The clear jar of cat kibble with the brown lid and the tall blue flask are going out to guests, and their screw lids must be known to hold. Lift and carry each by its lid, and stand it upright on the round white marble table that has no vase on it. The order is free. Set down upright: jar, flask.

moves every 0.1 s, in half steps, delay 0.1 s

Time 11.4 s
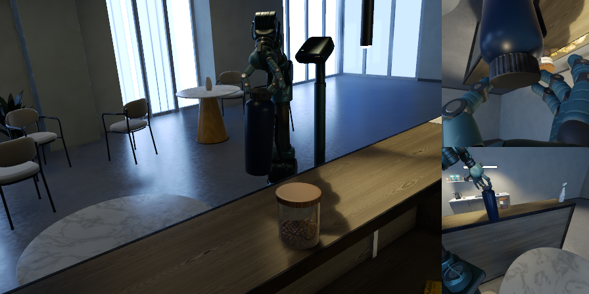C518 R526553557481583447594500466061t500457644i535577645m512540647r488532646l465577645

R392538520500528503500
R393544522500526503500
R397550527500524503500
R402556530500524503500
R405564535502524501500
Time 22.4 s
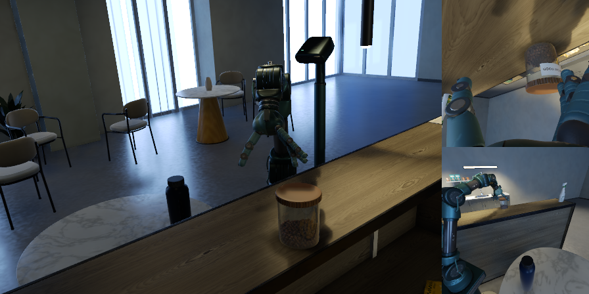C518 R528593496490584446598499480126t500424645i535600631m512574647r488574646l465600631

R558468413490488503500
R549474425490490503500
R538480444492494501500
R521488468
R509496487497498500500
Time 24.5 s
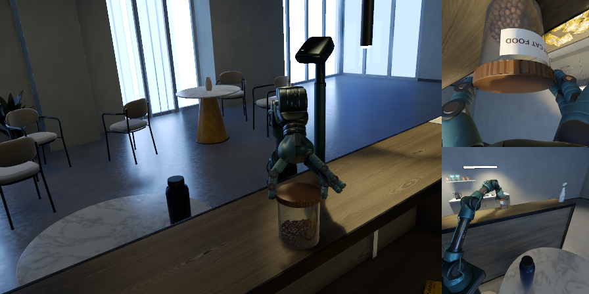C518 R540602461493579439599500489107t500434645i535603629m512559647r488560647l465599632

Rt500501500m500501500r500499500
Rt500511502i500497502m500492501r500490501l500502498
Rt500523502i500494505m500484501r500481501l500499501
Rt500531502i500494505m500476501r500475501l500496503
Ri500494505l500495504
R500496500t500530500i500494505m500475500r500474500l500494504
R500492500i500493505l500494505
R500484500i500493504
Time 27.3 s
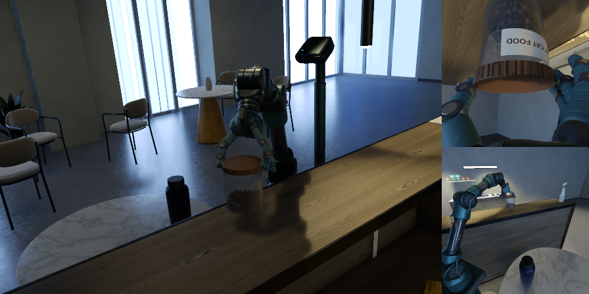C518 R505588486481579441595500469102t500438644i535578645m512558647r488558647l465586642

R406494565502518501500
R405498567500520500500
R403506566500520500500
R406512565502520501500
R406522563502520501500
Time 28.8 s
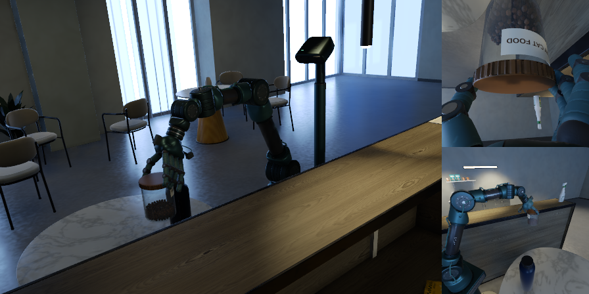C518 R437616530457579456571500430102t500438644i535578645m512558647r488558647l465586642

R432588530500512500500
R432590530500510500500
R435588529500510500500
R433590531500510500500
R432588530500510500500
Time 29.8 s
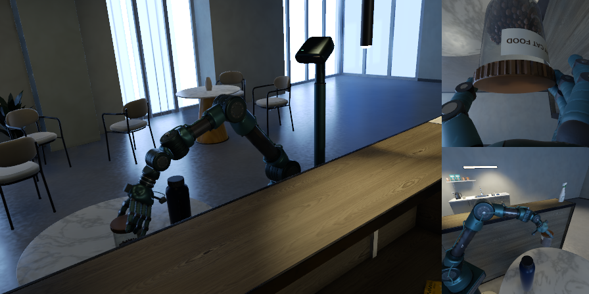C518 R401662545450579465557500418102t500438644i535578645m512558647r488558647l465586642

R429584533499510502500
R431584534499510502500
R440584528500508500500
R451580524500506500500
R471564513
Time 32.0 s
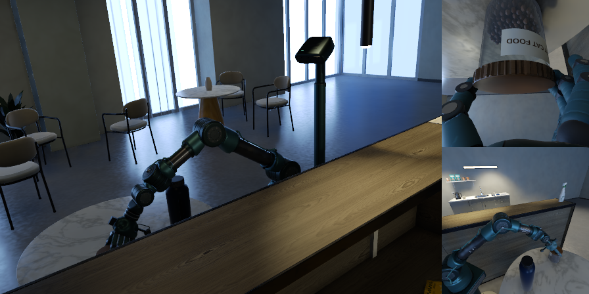C518 R380697556447579470549500413104t500437644i535578645m512558647r488559647l465586642

R501500498t500499500m500501500r500501500
hold
Rt500499500m500501500r500501500
R500498500i500502499l500501499
R505492504t500496501i500503499m500505500r500505500l500502499
R513482507t500493501i500513493m500509500r500509500l500509494
R519466511t500488500i500517491m500511500r500512500l500510493
R526452516t500493501i500516490m500510500l500511492
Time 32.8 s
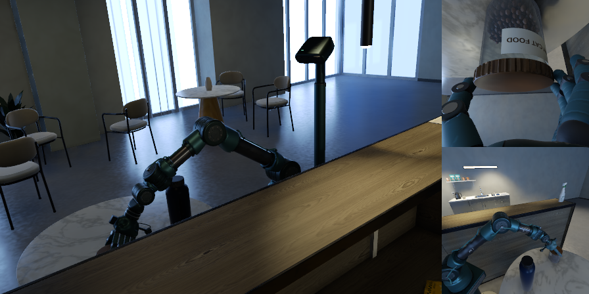C518 R381696556447579470549500413115t500431644i535582643m512564647r488565647l465589640

R530430519t500496500i500513491r500505500
R533416519i500506495l500506495
R530406517i500504497
R527410514i500504496l500504497
R517426510l500506494
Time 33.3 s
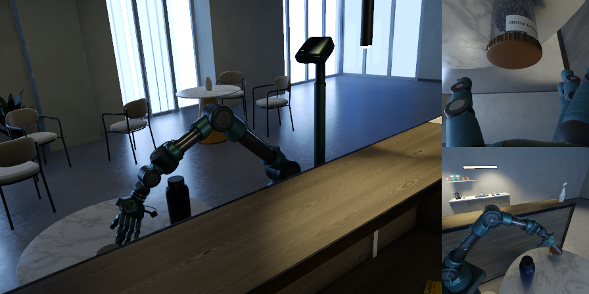C518 R389678561446579470549500413126t500424644i535600632m512574647r488574646l465597634

R511448505i500503497l500504497
R505472504l500503497
hold
Rl500501499
hold
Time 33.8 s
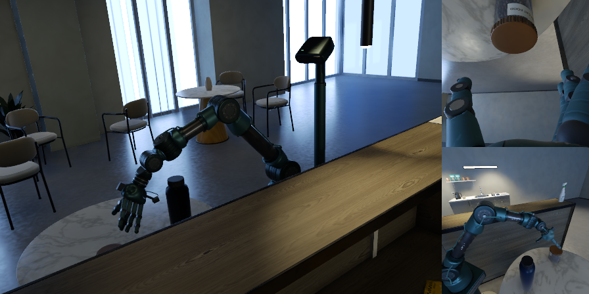C518 R392666562447579470549500413126t500424644i535600632m512574647r488574646l465602630

Ri500504496
hold
hold
hold
hold
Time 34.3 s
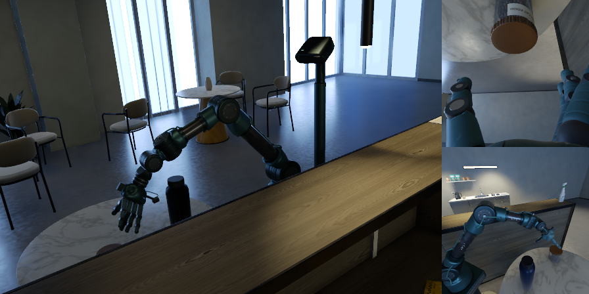C518 R392666562447579470549500413126t500424644i535600632m512574647r488574646l465602629

hold
hold
hold
hold
hold
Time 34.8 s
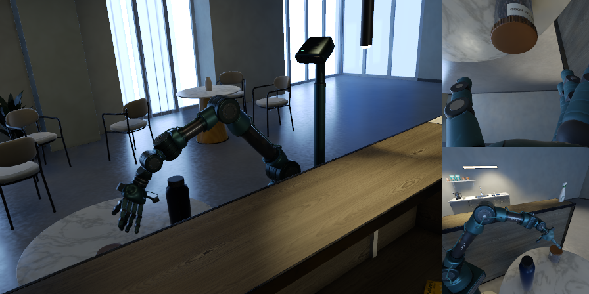C518 R392666562447579470549500413126t500424644i535600632m512574647r488574646l465602629

done
